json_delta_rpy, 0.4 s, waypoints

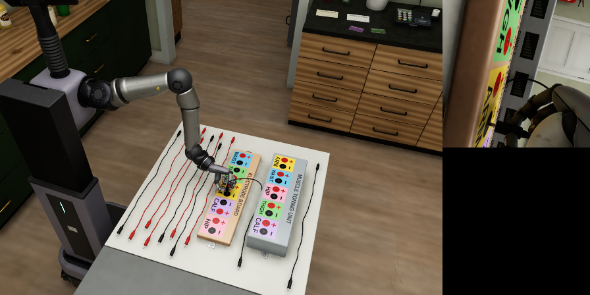R 47 -645 48, -66 -48 -58, 44 -87 21, 2, tips 12 27 91, 16 45 92, 5 38 52, -9 37 46. Base. Camera -842 -940 1185, 68 25 -69, 35 -94 1

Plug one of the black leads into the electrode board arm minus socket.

{"arm": {"position": {"x": 0.0, "y": 0.0, "z": -4.0}, "rotation": {"roll": -4.2, "pitch": -2.1, "yaw": 0.1}, "grip": 0.00, "thumb": {"thumb_x": 4.2, "thumb_y": 16.0, "thumb_z": -9.0}, "index": {"index_x": 2.4, "index_y": -13.9, "index_z": -9.8}, "middle": {"middle_x": 0.0, "middle_y": 0.2, "middle_z": -0.4}, "ring": {"ring_x": 0.0, "ring_y": 0.0, "ring_z": -0.4}}, "base": {"forward": -0.1, "left": 0.0, "turn_left": 0.0}}
